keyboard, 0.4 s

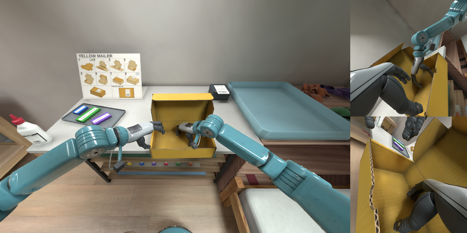R 46 501 380, -6 100 7, -65 -9 76, 71, tips 15 4 124, 21 90 125, 4 90 125. L -83 394 298, 31 91 29, -66 42 -62, 66, tips 15 -6 124, 21 -87 126, 4 -88 125. Base. Head 0 42. Camera 1428, 0 67 74, 100 0 0

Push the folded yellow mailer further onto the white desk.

R> a15 r1 w21 i3 e14 j1 L> a45 r8 w9 k2 q12 j2 x1
